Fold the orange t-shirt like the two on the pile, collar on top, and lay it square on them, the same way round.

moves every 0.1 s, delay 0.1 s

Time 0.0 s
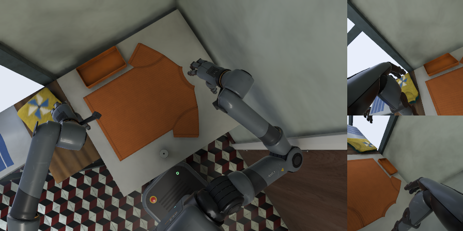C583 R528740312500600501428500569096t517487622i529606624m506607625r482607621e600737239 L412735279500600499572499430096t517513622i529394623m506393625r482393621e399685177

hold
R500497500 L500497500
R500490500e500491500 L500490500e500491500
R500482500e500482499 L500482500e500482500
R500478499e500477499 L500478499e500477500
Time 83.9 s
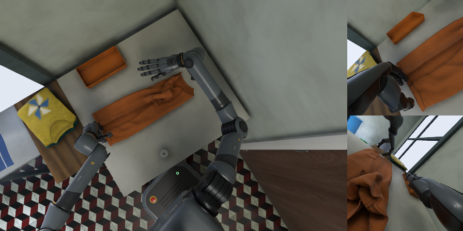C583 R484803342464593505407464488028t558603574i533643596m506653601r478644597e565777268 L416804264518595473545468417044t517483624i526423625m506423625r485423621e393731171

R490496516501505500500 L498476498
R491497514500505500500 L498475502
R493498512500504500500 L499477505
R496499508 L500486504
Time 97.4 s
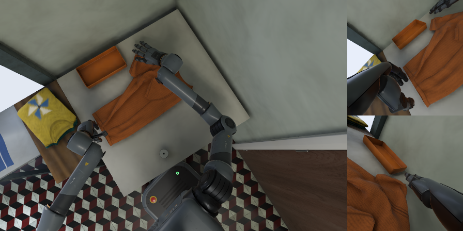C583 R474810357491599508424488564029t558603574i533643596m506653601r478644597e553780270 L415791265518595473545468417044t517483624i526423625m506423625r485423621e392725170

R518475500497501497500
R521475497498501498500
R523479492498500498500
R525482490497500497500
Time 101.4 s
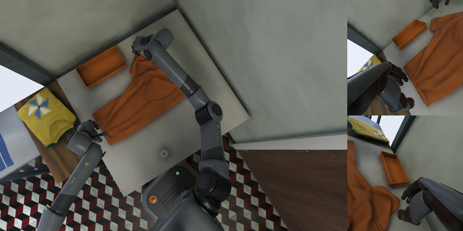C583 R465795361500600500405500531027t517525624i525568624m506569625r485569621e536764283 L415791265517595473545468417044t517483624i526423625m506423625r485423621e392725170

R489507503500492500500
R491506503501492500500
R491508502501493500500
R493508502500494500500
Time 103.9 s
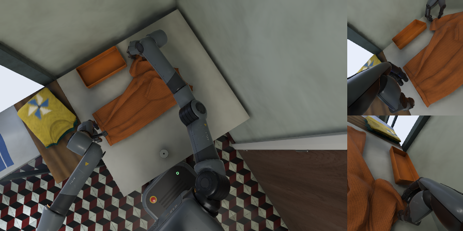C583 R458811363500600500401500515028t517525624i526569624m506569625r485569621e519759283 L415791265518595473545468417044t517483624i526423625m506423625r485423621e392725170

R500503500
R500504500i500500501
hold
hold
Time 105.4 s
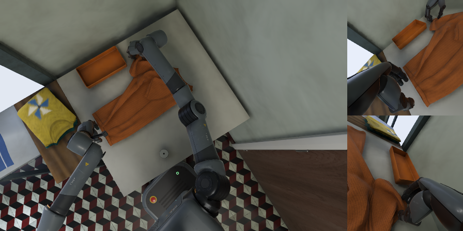C583 R458811363500600500401500515024t517527623i525567624m506568624r486564621e519759283 L415791265518595473545468417044t517483623i526423625m506423625r485423621e392725170

Rt500503500i500498500
Rt501514496i499492498m500495499r500499500
Rt503528489i499483495m500490497r500498500
R501503500t504531485i498481493m500489496r500497500
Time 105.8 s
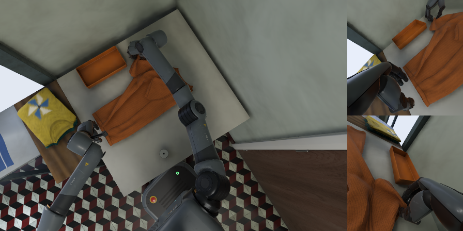C583 R457811363500600500401500515012t517534621i525562623m506565624r486563621e519759283 L415791265518595473545468417044t517483624i526423625m506423625r485423621e392725170

R501503500t503523488i499485494m500491497r500496500
Rt504523488i499483493m500491497r500496500
Rt504523488
R500504500t504524487i498481493m500490497r500497500
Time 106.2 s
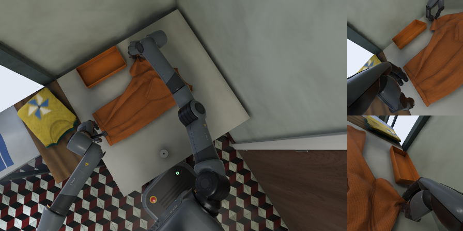C583 R457811363500600500401500515000t518544619i525558623m506559623r486558621e519759283 L415791265518595473545468417044t517483624i526423625m506423625r485423621e392725170

hold
Rt504526486i498480492m500489496r500497500
Ri498479491r500497500
R501504500t504527485m500489495
Rt504528485
Rr500499500
Ri498479490m500489495
Rt505528484r500499500
Ri498478490m500488495
Rt505529484r500499500
R501504500
Ri498478490r500499500
Rm500488494
Rt505530483
Ri498477489
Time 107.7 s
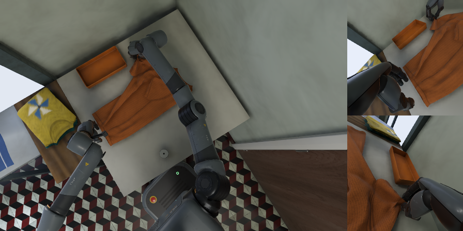C583 R457811363499600500401499515000t517543621i524557624m506557624r487551621e519759283 L415791265518595473545468417044t517483624i526423625m506423625r485423621e392725170

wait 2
R501499501501499500500
R501494502503498500500
R502488502504497501500r500499500
R502485501503497502500m500488494
R502482500504497502500
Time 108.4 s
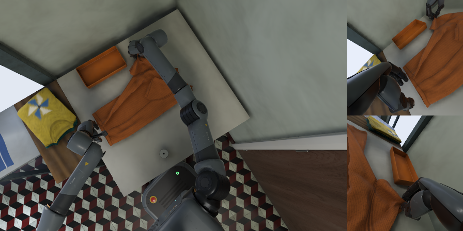C583 R458809364499600503401499512000t517544621i524557624m506556624r487551621e521760283 L415792265518595473545468417044t517483624i526423625m506423625r485423621e392725170

R502482500504497502500
R503482499504497502500
R504481497505496502500
R506480495505496502500
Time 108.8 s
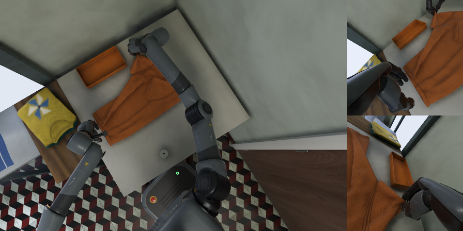C583 R459801364496599510400495507000t517544621i524557624m506556624r487550621e527761284 L415791265518595473545468417044t517483624i526423625m506423625r485423621e392725170

R506480494504496502500
R507480493505496502500
R507481492505496503500
R509481490505496503500
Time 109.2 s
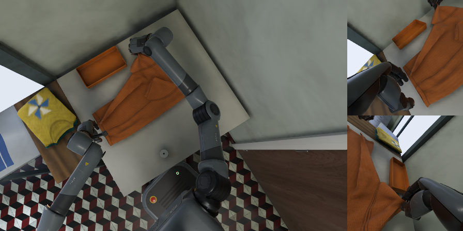C583 R461792362492598518400492500000t517544621i524557624m506556624r487550621e535763283 L415791265518595473545468417044t517483624i526423625m506423625r485423621e392725170

R510482489505496502500
R510483488505496502500
R510485486504495502500
R511487485504496502500
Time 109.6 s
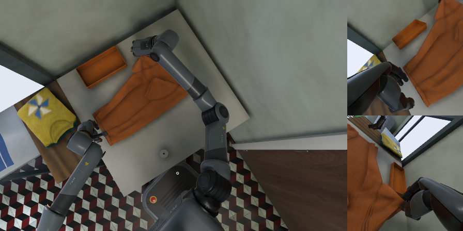C583 R465784357487596525401489494000t517544621i524557624m506556624r487550621e544766281 L415791265518595473545468417044t517483623i526423625m506423625r485423621e392725170

R511488485504496502500
R511490485504496502500
R511491485504497502500
R511494485504497502500
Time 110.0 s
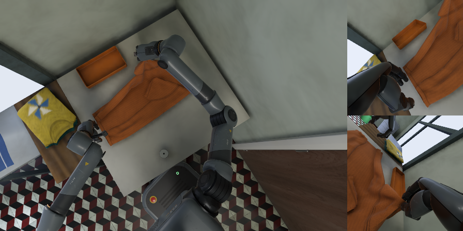C583 R470778351483594531402487487000t517544621i524557625m506556624r487550621e553768278 L415791265518595473545468417044t517483624i526423625m506423625r485423621e392725170

R511495485503497502500
R510496486502497501500
R508497488502498501500
R505499493
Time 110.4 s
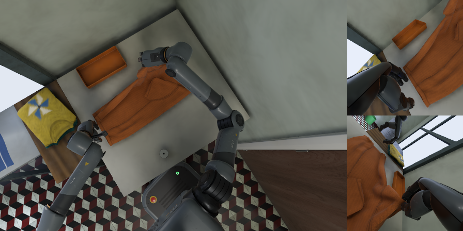C583 R474776345479591535403485482000t517544621i524557625m506556624r487550621e560770274 L415791265518595473545468417044t517483624i526423625m506423625r485423621e392725170

R501500498500499500500
hold
R500500500
hold
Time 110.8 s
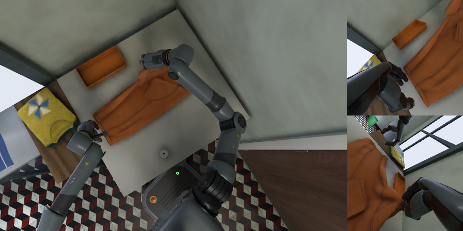C583 R475775343478591536403485480000t517544621i524557625m506556624r487550621e562771273 L415791265518595473545468417044t517483624i526423625m506423625r485423621e392725170

hold
hold
hold
R503500495502499500500
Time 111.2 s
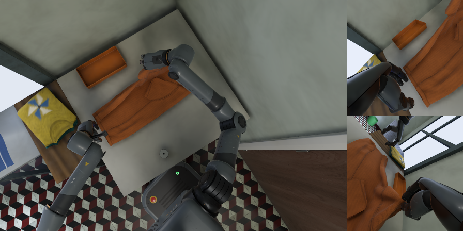C583 R475775343478591536403485480000t517544621i524557625m506556624r487550621e562771273 L415791265518595473545468417044t517483623i526423625m506423625r485423621e392725170

R507500490504498501500
R509500487505498501500
R509501486505498501500
R509503485505497501500
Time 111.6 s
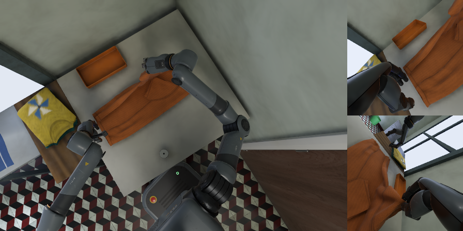C583 R478775339477588541404485477000t517544621i524557625m506556624r487550621e566773270 L415791265518595473545468417044t517483624i526423625m506423625r485423621e392725170

R510504484505497501500
R510505483506497501500
R511506483506497501500
R511508483506497501500
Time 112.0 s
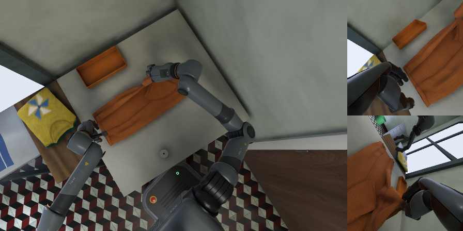C583 R482777332473584548405486471000t517544620i524557625m506556624r487550621e572777263 L415791265518595473545468417044t517483624i526423625m506423625r485423621e392725170

R511509483507497501500
R511511483507496501500
R510512484507496501500
R510514485507496501500
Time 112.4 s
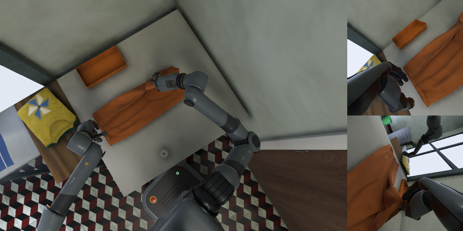C583 R487781325469578555407488465000t517544620i524557625m506556624r487550621e579782253 L415791265518595473545468417044t517483624i526423625m506423625r485423621e392725170

R510515485507497501500
R508515486507497501500
R508516487507496501500
R507517489507496501500
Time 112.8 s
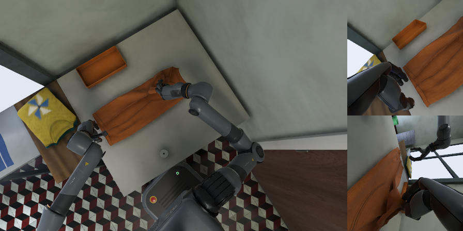C583 R491788318465571561409491459000t517544620i524557625m506556624r487550621e583785242 L415791265518595473545468417044t517483624i526423625m506423625r485423621e392725170

R506517490507497501500
R505516491506497501500
R505515492506497501500
R504515494505497501500m500487494
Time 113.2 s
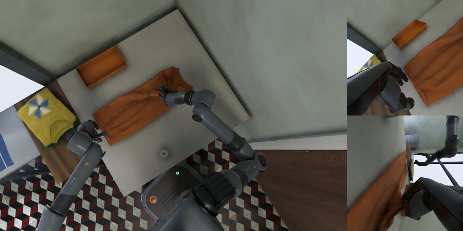C583 R493795314461564566412494454000t517544620i524557625m506556624r487550621e586788232 L415791265518595473545468417044t517483624i526423625m506423625r485423621e392725170

R503515495505498501500
R502513496505498501500
R502511497504498500500i498476489
R501506498502499500500
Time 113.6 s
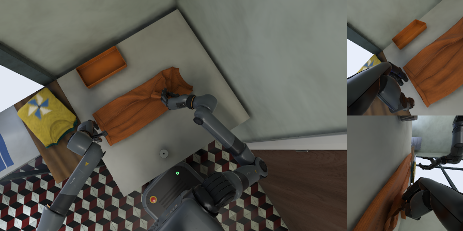C583 R494801313458558570413497450000t517544620i524557625m506556624r487550621e587789225 L415791265518595473545468417044t517483624i526423625m506423625r485423621e392725170

hold
Rt505530483
R500500500r500499500
hold
R500501500
R500502500501500501500
R500504500502500501500i498475488
